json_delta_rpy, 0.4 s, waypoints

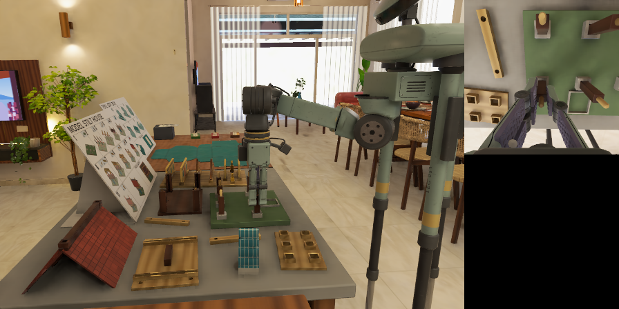R 624 193 70, 0 1 -100, 0 -100 -1, 13. Base. Camera 742 996 384, -7 -97 -24, -100 7 -2

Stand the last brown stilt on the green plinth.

{"arm": {"position": {"x": 0.0, "y": 0.1, "z": 0.1}, "grip": 0.23}, "base": {"forward": -0.2, "left": 0.1, "turn_left": 0.0}}
